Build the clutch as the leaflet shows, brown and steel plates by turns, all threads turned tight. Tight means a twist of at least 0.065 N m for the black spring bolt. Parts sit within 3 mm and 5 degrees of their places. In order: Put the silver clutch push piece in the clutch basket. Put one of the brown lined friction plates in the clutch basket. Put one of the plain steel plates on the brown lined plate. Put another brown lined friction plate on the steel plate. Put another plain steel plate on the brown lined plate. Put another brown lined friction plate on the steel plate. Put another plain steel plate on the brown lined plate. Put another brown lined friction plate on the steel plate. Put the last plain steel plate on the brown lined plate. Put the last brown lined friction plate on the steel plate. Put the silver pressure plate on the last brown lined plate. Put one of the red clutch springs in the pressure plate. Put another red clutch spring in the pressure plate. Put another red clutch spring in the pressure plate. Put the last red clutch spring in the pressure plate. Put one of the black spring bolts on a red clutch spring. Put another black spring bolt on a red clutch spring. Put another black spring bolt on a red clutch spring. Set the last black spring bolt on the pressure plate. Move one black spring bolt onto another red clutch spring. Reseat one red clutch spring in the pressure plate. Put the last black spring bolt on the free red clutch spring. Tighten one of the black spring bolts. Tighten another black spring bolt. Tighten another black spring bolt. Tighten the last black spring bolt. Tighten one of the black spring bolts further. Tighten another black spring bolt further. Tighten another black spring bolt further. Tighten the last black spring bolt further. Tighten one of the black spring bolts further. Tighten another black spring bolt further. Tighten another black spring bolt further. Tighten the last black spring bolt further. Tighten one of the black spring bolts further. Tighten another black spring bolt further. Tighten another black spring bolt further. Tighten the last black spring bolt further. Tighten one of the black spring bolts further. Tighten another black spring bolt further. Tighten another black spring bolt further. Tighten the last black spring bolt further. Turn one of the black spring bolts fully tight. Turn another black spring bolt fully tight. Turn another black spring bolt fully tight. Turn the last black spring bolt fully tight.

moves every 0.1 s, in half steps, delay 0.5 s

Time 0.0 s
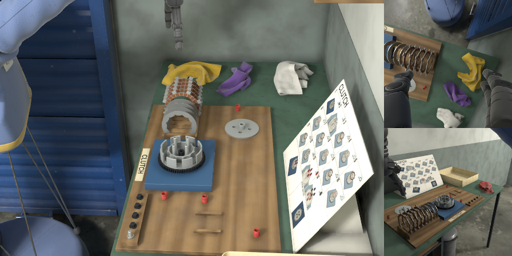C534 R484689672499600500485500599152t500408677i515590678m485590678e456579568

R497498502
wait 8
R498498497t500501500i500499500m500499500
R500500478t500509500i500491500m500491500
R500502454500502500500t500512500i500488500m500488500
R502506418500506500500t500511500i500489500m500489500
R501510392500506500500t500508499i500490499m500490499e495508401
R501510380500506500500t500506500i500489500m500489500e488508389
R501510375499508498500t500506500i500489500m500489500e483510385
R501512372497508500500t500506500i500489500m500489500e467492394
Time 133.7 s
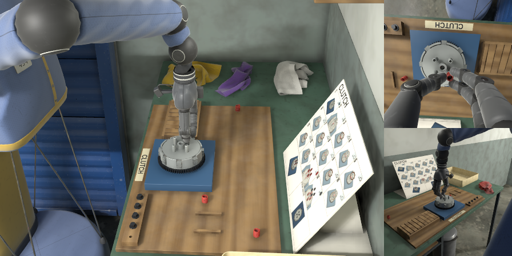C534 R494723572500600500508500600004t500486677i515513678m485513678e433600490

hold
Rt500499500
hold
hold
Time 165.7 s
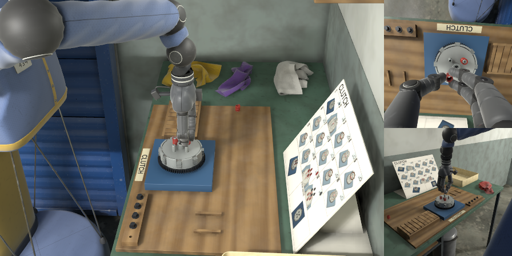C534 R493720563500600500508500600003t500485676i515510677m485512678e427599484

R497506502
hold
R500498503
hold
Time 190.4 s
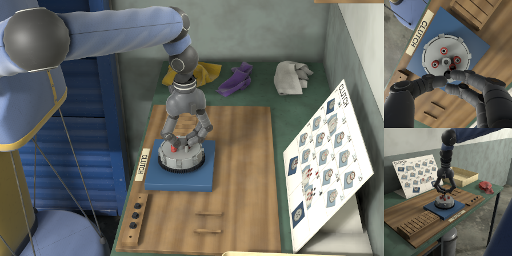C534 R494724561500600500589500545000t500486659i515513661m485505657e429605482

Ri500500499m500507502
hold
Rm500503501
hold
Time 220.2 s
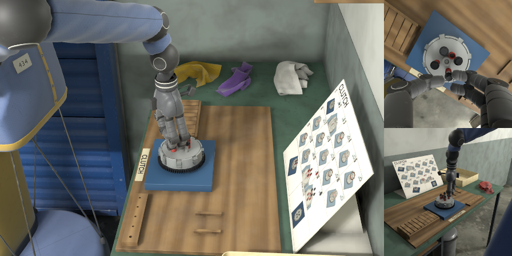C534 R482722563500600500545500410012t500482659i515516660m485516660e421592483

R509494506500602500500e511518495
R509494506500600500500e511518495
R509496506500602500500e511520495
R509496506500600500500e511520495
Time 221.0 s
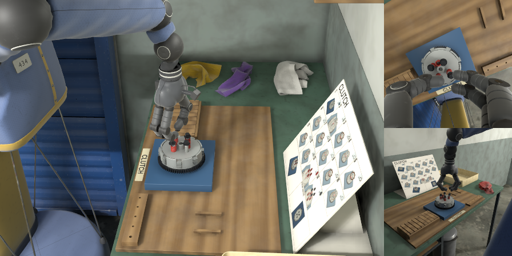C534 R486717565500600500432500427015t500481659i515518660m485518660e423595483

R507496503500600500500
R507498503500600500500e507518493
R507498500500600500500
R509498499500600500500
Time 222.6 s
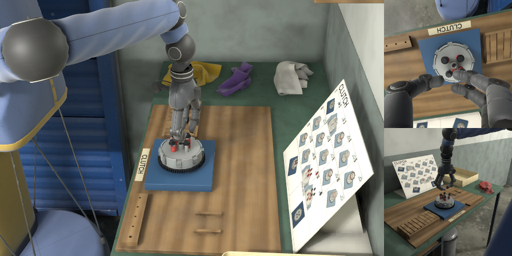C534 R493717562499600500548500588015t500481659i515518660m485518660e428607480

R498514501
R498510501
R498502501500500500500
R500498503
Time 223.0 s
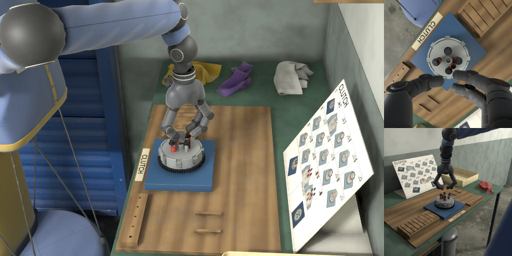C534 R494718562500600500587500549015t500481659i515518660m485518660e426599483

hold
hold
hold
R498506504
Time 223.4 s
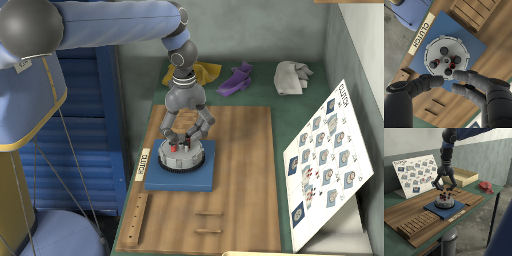C534 R494720561500600500589500545015t500481659i515518660m485518660e426599483

R498516504
R498518504
R498514504
hold
R500500503
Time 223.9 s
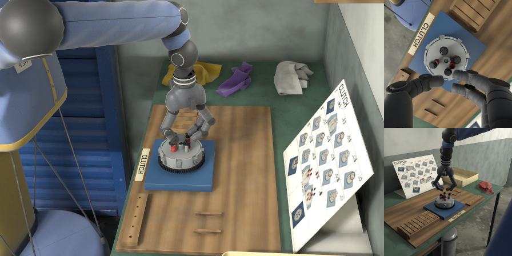C534 R494720561500600500589500545015t500481659i515518660m485518660e427599483

hold
Rt500506500i500495500m500495501
hold
Ri500495500m500495500
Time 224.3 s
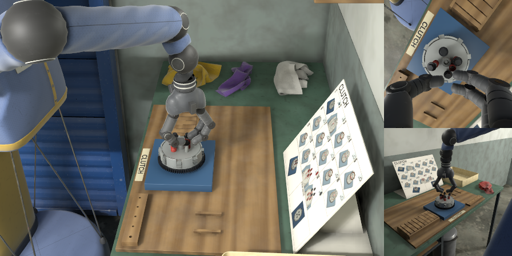C534 R494724562500600500589500545015t500481659i515518660m485518660e428602483

Rt500499500i500495500m500494500
Rt500499499i500495499m500494499
Ri500499500m500495500
Rt500502499i500499499m500500499
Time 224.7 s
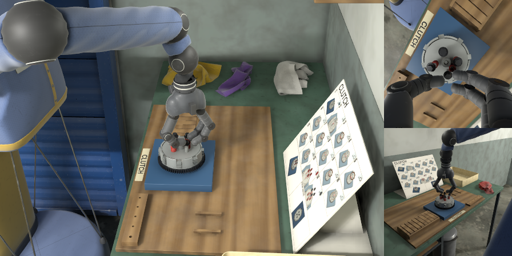C534 R494724562500600500589500545008t500485659i515515660m485515661e428602483

Rt500504498i500498498m500500499
Rm500501499
Ri500497498m500499499
hold
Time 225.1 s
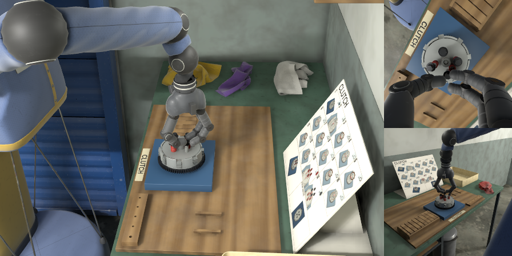C534 R494724562500600500589500545003t500484659i515512660m485508660e428602483

hold
R498494501t500504499
R498492501t500504498i500496498
R500488503i500495498
R500486503m500499500
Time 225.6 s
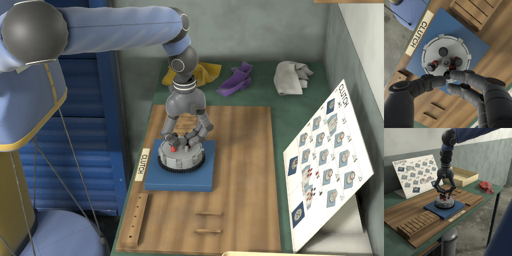C534 R494724562500600500589500545003t500485659i515513660m485508659e428602483

R500498503t500505497i500494497m500499499
R497502502m500498499
Rt500504498m500498499
Ri500498500
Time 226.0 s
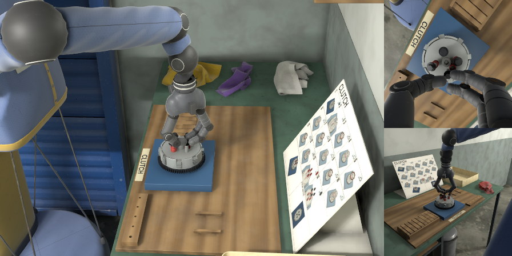C534 R494724562500600500589500545002t500486659i515513661m485508659e428601483

Rm500498500
Rt500502500
Ri500498500m500498500
Rt500503499m500498499
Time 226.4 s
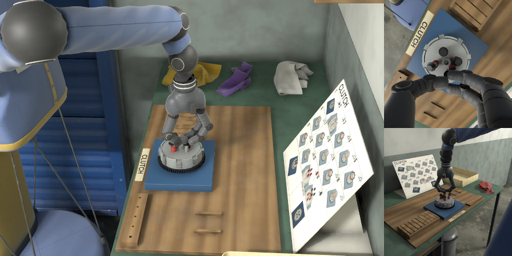C534 R494724562500600500589500545000t500490656i515507658m485507658e428602483

Rt500500501i500500501m500500501
Rt500499501i500501501
hold
hold
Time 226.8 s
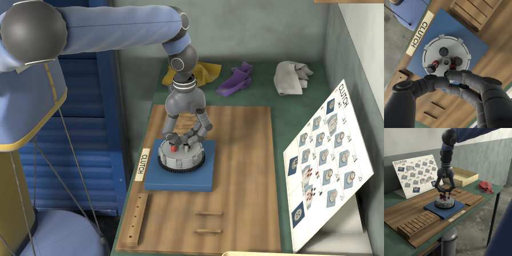C534 R494724562500600500589500545000t500492656i515506658m485506658e428602483

Rt500502499i500499500m500498499
Rt500504498i500497499m500496498
hold
Ri500498499m500498498
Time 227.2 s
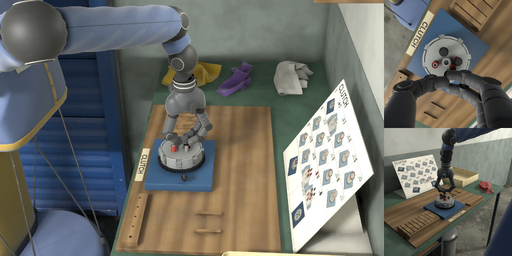C534 R494724562500600500589500545000t500491657i515506659m485506659e428601483

Rt500498500i500503500m500503500
Rt500492501i500509501m500509501
Rt500489502i500511502m500512501
R500496503i500509502
Rt500493502i500507502
Rt500497501i500505501
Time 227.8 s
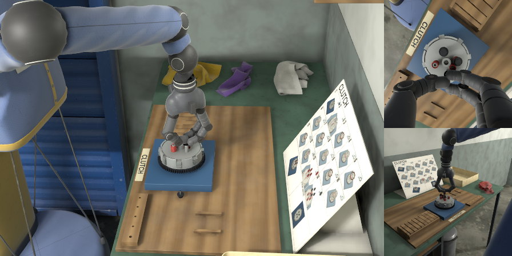C534 R494724562500600500589500545000t500492657i515505658m485505659e428602483

Rt500499500i500501500
Rt500501500
hold
R498496501500506500500
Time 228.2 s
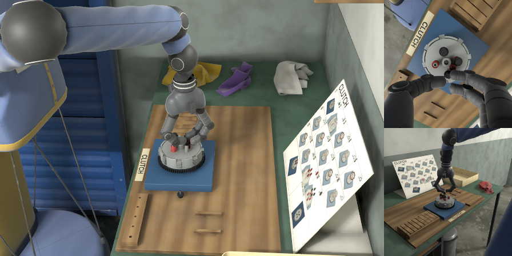C534 R494723562500600500589500545011t500482658i515515660m485516660e428601483

R498496501500522500500
R496498501500540500500
R494498502500556500500e501512494
R494498502500562500500
R497498502500560500500
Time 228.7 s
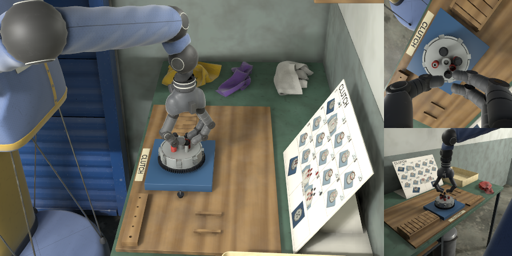C534 R494724562500600500590500545013t500481659i515517660m485517660e428602483

R497500502500548500500
R498502501500530500500
R497504502500516500500t500505500i500495500m500496500
hold
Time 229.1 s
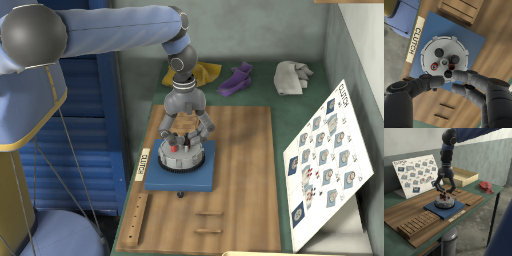C534 R494723561500600500599500515013t500482659i515517660m485517660e428603482

Ri500495500m500496500
Rt500501500i500495500m500495500
Rt500499500i500500499
Ri500500499m500495500
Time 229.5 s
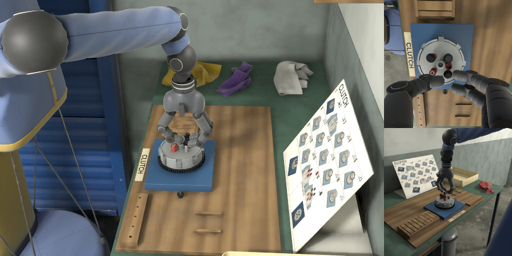C534 R493724561500600500599500485013t500482659i515517660m485517660e428606481

Rm500495500
Rt500503498i500496499m500500499
Rt500504498m500500499
hold
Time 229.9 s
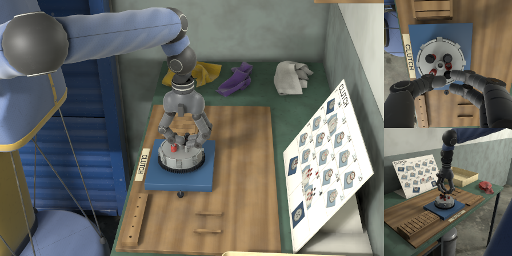C534 R493724561500600500599500484005t500485659i515513661m485512660e428606481

Ri500496499
Rt500504498i500495498m500499500
Ri500494498
Rt500505497i500494497m500498499
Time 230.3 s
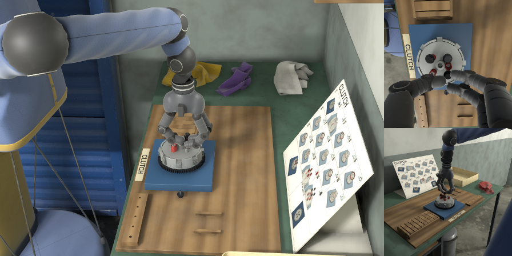C534 R493725561500600500599500484003t500485658i515513660m485509659e428606481

Rt500506497i500493497
R500498503498494501500m500498499e502496503
R501498502497480500500e501492504
R501498502499468498500i500492496
R501498502500464500500t500507496m500499499
R503498500500464500500i500491496
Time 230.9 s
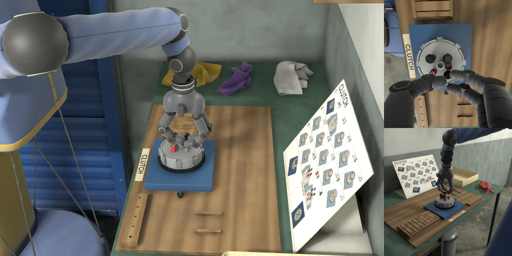C534 R493724561500600500599500484002t500486659i515513661m485507658e428606481

R502498503500462500500e501494504
R502498503499462498500m500499500
R502496503499462498500
R502496503500464500500
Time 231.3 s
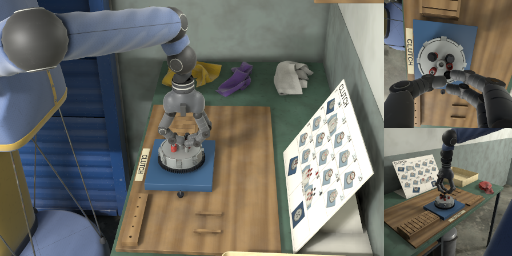C534 R493724561500600500600500503001t500486659i515514661m485506658e428605482

R504498502500464500500
R503498500500462500500e500492507
R504498502497462500500
R502498503497468500500
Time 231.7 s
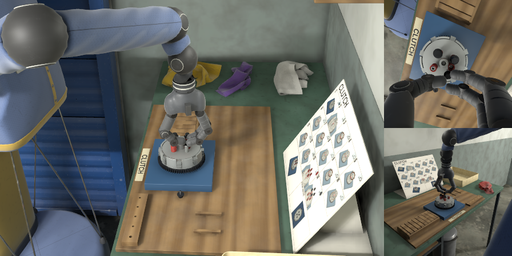C534 R494724562500600500596500529001t500486659i515513661m485505657e428603483

R501496502500482500500
hold
Rt500508496i500490495m500499500
R500498503
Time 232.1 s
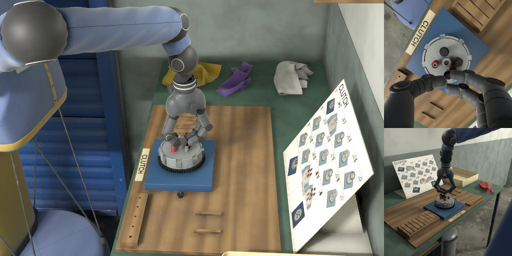C534 R494724562500600500585500553000t500486659i515513661m485505657e428601484

hold
hold
R500496503
hold
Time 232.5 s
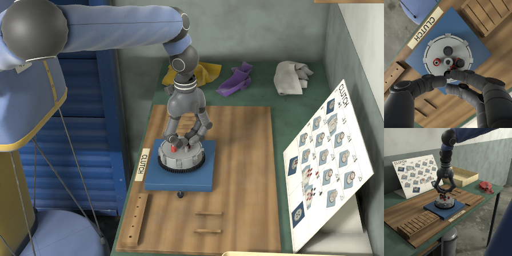C534 R494724562500600500580500560000t500486659i515513662m485504657e428601484

hold
R500494503
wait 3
Rt500504498i500495497
Rt500500499i500499500
Rt500498500i500502500m500502500
Rt500497500i500503500m500503500
Rt500496500i500505500m500505500
Rt500496499i500504499m500510501
Rm500509502
Ri500501499m500507502
Ri500500499m500504502
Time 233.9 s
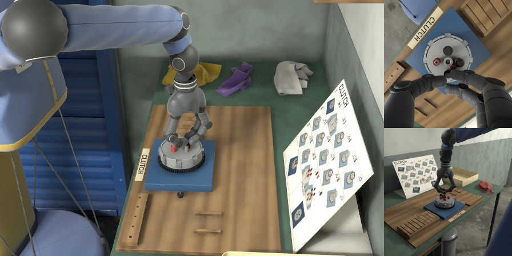C534 R495724562500600500580500560002t500485660i515514662m485505657e428600484

hold
hold
hold
R500488503
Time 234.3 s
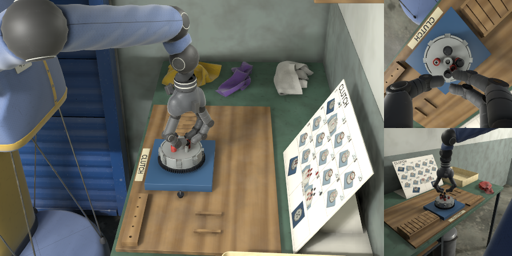C534 R495724562500600500580500560012t500481659i515518661m485515659e428600484

R500468503
R498456501
R497458502
R498472501
R500484503
hold
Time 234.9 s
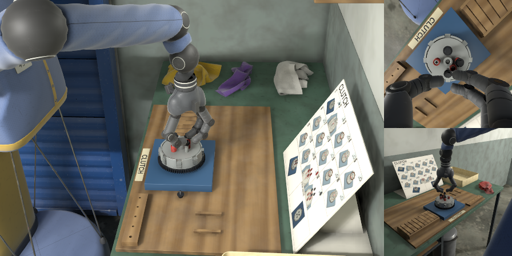C534 R495721562500600500580500560013t500481659i515517660m485516660e427599484

hold
hold
Rt500498503i500502503m500503503
Rt500483514i500518513m500519513
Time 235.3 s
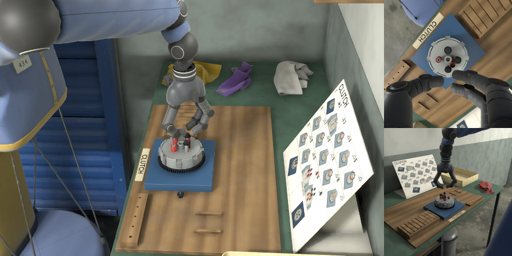C534 R495715562500600500580500560013t500481659i515517660m485516660e425597484

Rt500459521i500545521m500545521
Rt500440516i500560516m500561516
Rt500448506i500554505m500554505
Rt500468498i500532497
Rt500484496i500515497m500515497
Ri500506498m500506498
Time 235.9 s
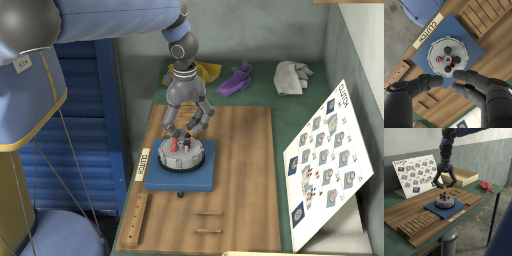C534 R495715562500600500580500560032t500472668i515527669m485527669e425597484

hold
R497498502500508500500t500507500i500492500m500492500
R495500503500524500500t500512500i500488500m500488500e500504497
R492502506500542500500i500489500m500489500
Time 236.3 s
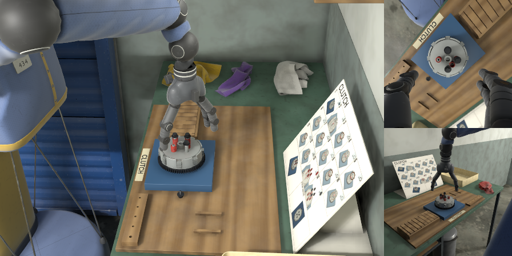C534 R495715562500600500580500560151t500413679i515587679m485587679e425597484

R491502509500554500500t500509499i500490499m500490499
R491502509500558500500t500506499i500490499m500489499e504516492
R492500506500558500500t500506500i500489500m500489500e503512493
R492500506500550500500t500506500i500488500m500488500e503512493
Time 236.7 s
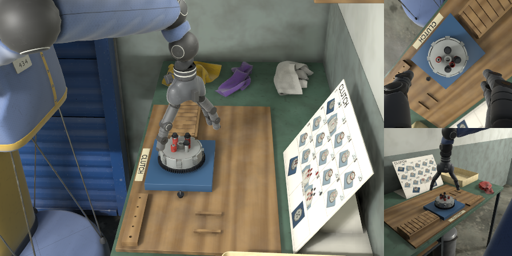C534 R494715562500600500583500556150t500413677i515586679m485586679e425597484

R492500506500540500500t500507500i500488500m500488500
R496500505500526500500t500508500i500488500m500488500
Rt500508500i500488500m500488500
Rt500508500i500488500m500488500
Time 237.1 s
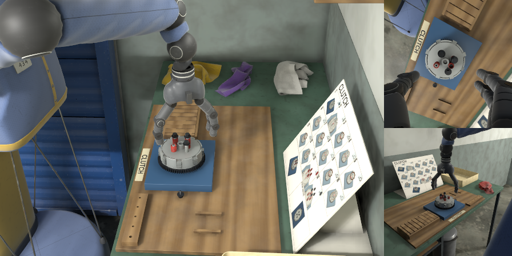C534 R493716563500600500598500521124t500425677i515571678m485571678e426599483

Rt500509500i500488500m500488500
Rt500509500i500488500m500488500
Rt500510500i500488500m500488500
Rt500509500i500488500m500488500
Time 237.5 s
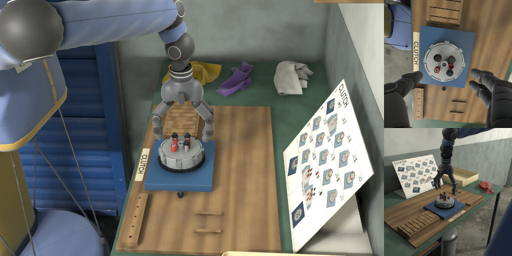C534 R492717563500600500600500496102t500433677i515557678m485557678e426600483

Rt500511500i500488500m500488500
Rt500512500i500488500m500488500
Rt500512500i500488500m500488500
Rt500512500i500488500m500488500
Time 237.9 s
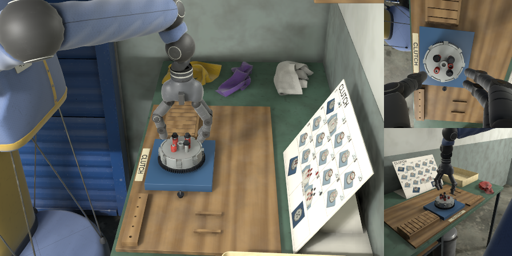C534 R492717563500600500600500496077t500443677i515543678m485543678e426600483

Rt500512500i500489500m500489500
Rt500513500i500495500m500495500
Rt500513500i500496500m500496500
Rt500513500
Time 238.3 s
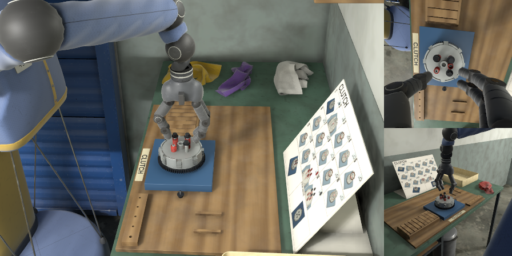C534 R492717563500600500600500496050t500457677i515529678m485529678e426600483

Rt500502499i500496499m500496499
Rt500503500i500499500m500499500
Rt500502500
Rt500504500
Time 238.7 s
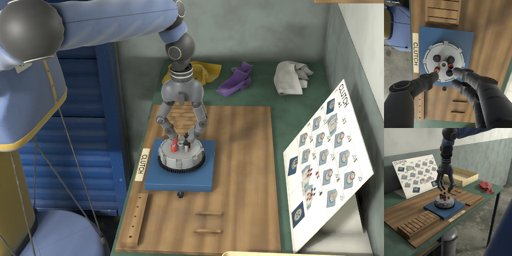C534 R492717563500600500600500496024t500472677i515519678m485518678e426600483

hold
hold
hold
hold
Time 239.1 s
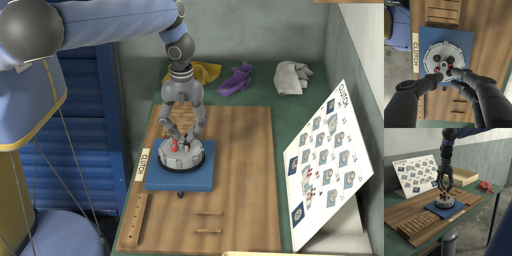C534 R492717563500600500600500496015t500479677i515516678m485516678e426600483

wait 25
R497506502
R497514502
R498518501
R500516503
hold
hold
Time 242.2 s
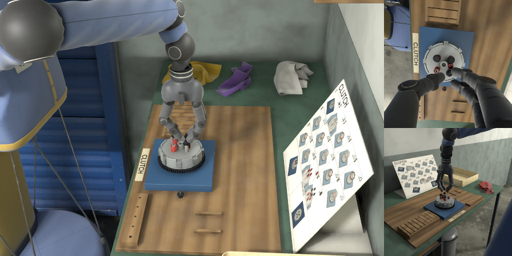C534 R492717563500600500600500496012t500482677i515516678m485516678e427600483

hold
Rt500505500i500495500m500495500
hold
Rt500505500i500494500m500495500
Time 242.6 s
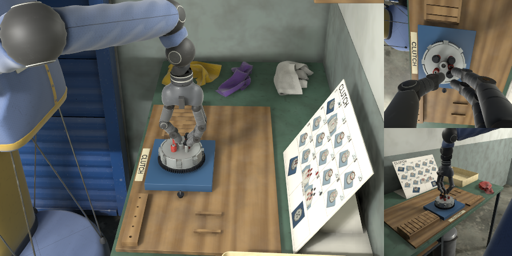C534 R492721563500600500600500496012t500482677i515516678m485516678e428603482

Rt500505500i500494500m500494500
Rt500505500i500495500m500495500
Rt500502499i500498499m500498499
Rt500505497i500496497m500496497
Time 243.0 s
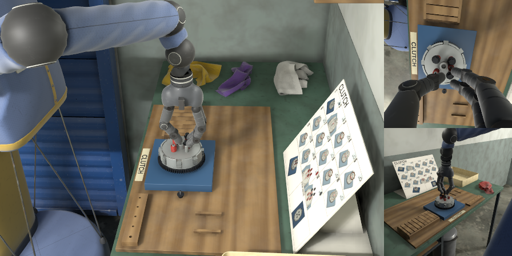C534 R492721563500600500600500496005t500485677i515513678m485513678e428603482

Rt500509495i500492496m500492496
Rt500510495i500491496m500491496
hold
Rt500510496
hold
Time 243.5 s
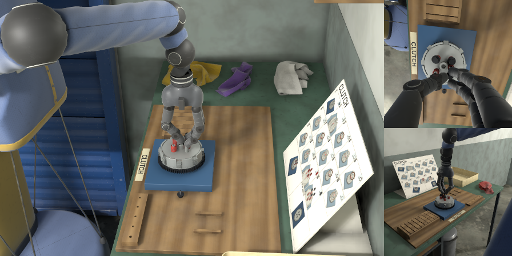C534 R492721563500600500600500496000t500489677i515510679m485510679e428603482

hold
hold
hold
R498498501499462498500e496494501
R497498500499422498500
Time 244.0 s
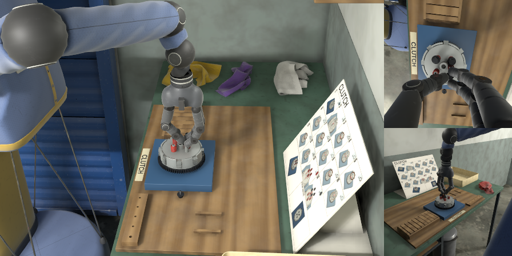C534 R492721563500600500600500496000t500491675i515509678m485509678e428603482

R499496498500402500500e492486503
R502498499500400500500
R502498499500400500500e495484506
R503498500497402500500
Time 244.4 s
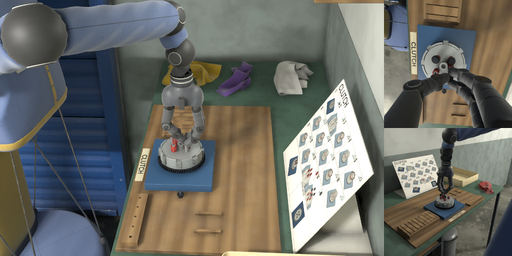C534 R492721563500600500600500498000t500492675i515509678m485510678e427602483

R503496500497402500500e497482509
R501496502500402500500
R502496503500402500500e496484508
R502496503500400500500
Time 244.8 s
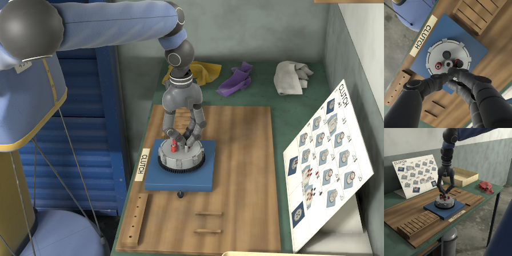C534 R492721563500600500578499562000t500491675i515509678m485509678e426599483

R501496504497398500500e500482514
R502496506499398498500e499482513
R502496506500396500500
R499496506500398500500e499482516
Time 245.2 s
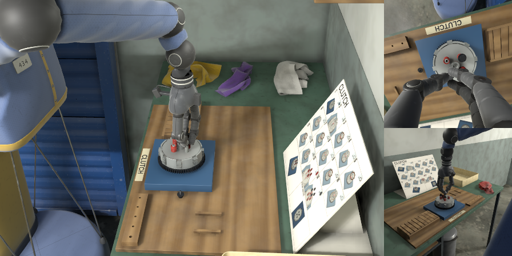C534 R493721562500600501520499598000t500491675i515509678m485509678e425595486

R501498504497398500500
R501498504497396500500e499480520
R501498504500398500500
R499496506500398500500e497480517
